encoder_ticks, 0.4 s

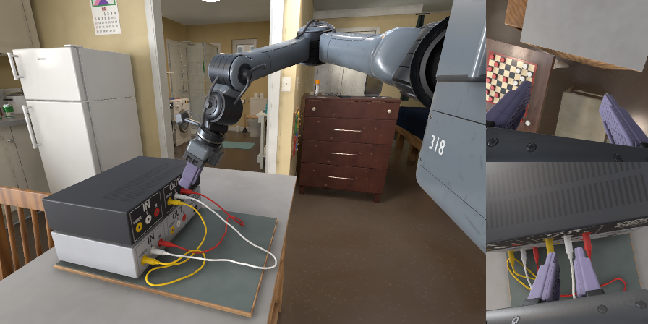R joints 113 57 -120 120 -60 -19 -32, 519 -281 180, 47 0 -88, 1 -100 0, 23. L joints 146 -4 127 94 71 38 -74, 511 403 404, 25 -23 -94, -97 -7 -24, 94. Torso joints 583. Base. Camera 228 250 428, 25 -91 -32, -96 -27 0
3334,2691,677,3411,1364,1835,1688,23,3712,2000,3488,3122,2854,2476,1201,94,583,0,0,2048

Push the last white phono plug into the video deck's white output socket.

3430,2714,717,3558,1283,1864,1765,50,3712,2000,3488,3121,2854,2476,1202,94,582,0,0,2048
